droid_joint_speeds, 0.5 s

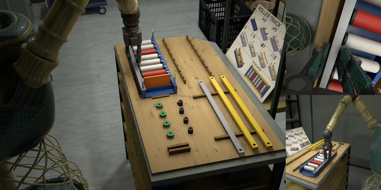R joints 142 0 35 113 -34 -39 -18, 614 58 84, 0 0 -100, 96 -27 0, 30. Torso joints 628. Base. Camera 11 -1339 989, 33 73 -60, 89 -45 -5

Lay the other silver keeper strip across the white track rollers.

[0.03, 0.03, 0.01, 0.00, 0.01, -0.04, -0.02, 0.76, 0.000, 0.000, 0.000, 0.000]
